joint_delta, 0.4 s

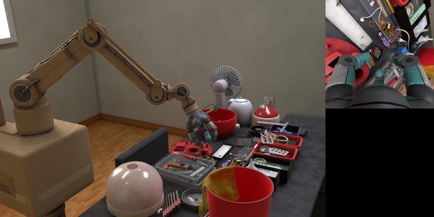R joints 59 56 136 -22 64 103, 350 -661 100, -6 -55 -83, -91 -31 27, 44, tips 0 -33 119, 28 16 119, -28 16 120. Torso joints 75. Camera -758 -1199 665, 78 53 -33, 54 -84 -5

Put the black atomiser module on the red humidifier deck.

R514534503507495485499t500500500i499500500m501500500
